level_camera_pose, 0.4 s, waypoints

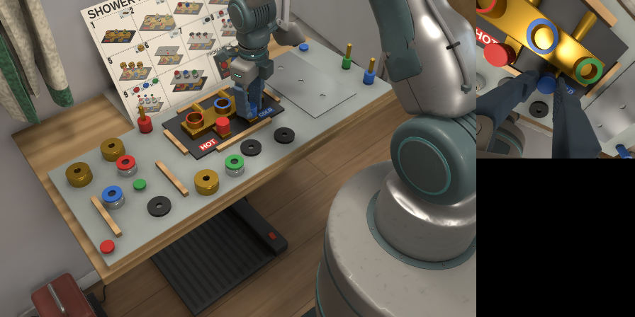R 11 708 839, 0 100 1, 56 -1 83, 30. Camera 773, -3 73 68, 100 4 0
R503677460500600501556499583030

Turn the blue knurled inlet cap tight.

R503677459501600500574499568020
